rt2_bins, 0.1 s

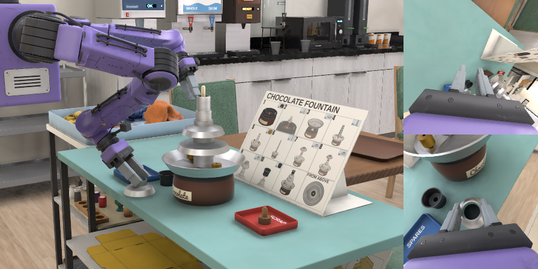R 356 -132 46, 47 -53 -71, -75 -67 0, 46. L 684 111 229, 9 -53 -84, 15 -83 54, 26. Base. Camera -310 -1543 537, 51 83 -23, 85 -53 0

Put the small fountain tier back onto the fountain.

0 128 128 143 128 128 128 161 128 128 128 128 128 128 185 128 128 128
